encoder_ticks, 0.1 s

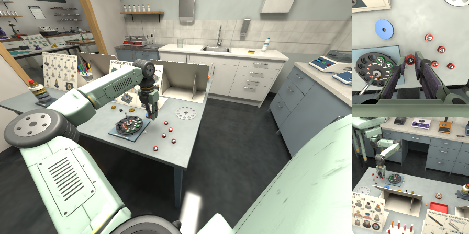R joints -22 107 83 89 73 97 -10, 714 -223 86, -1 0 -100, -86 -52 1, 22. Torso joints 613. Base. Head -34 40. Camera 226 -48 492, 63 -43 -64, -56 -83 0
1793,3263,2995,3066,2875,3146,1931,22,613,0,0,2048,1657,2505

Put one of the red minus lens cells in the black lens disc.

1800,3289,3013,3017,2860,3147,1761,0,613,0,0,2048,1657,2505
